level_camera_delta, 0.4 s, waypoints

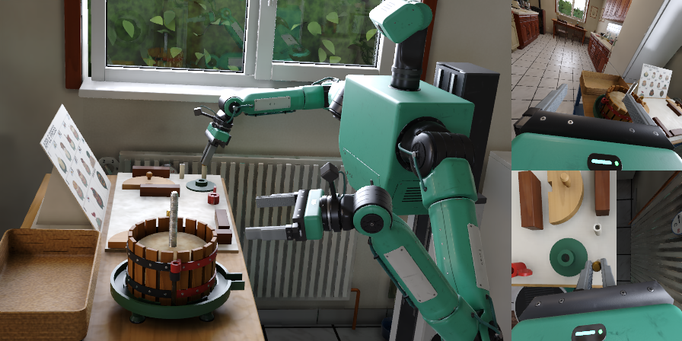R -118 725 2212, -36 93 -11, -28 0 96, 16. L 39 488 1177, -96 20 17, 15 -13 98, 110. Base. Camera 801, 2 32 95, 100 -7 0

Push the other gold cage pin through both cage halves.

R500470499500500500484 L500500500 B500500500
